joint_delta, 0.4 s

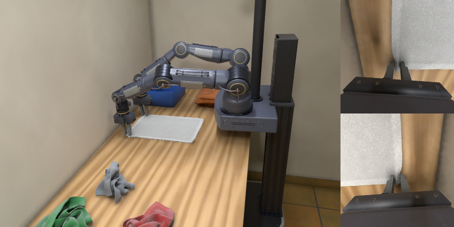R joints -7 83 -1 43 -20 63 -67, 628 -93 15, -9 1 -100, 99 -9 -9, 16. L joints 4 83 13 38 -36 69 -80, 648 167 14, -9 1 -100, -99 9 9, 16. Torso joints 575. Base. Camera 41 1570 809, 22 -88 -41, -97 -22 -5

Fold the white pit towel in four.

R500493500522499485504493 L503491498523499488507493 B500500500
